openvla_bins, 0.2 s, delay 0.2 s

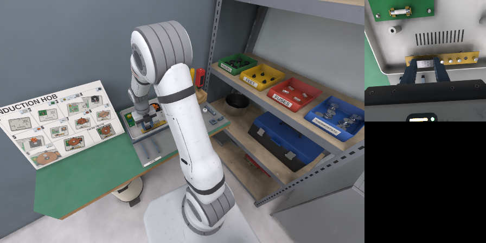R -191 29 777, 1 67 74, 85 -40 36, 33. Base. Camera 648, 0 -66 -75

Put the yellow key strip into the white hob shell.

128 131 130 128 128 128 49 128 128 128
